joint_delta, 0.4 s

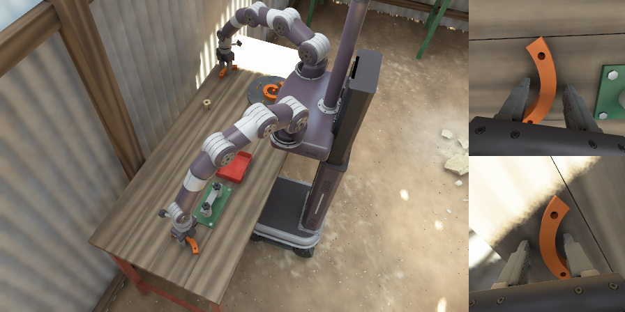R joints 22 68 21 52 0 39 -84, 529 -377 842, 0 0 -100, -89 46 0, 49. L joints 57 65 20 61 0 34 106, 324 595 843, -1 0 -100, -30 -95 1, 51. Torso joints 806. Base. Camera -43 1045 2161, 20 -54 -81, -94 -34 -1

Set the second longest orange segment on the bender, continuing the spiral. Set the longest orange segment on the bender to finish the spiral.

R499497502502499497502460 L498496503503492494509460 B500500500
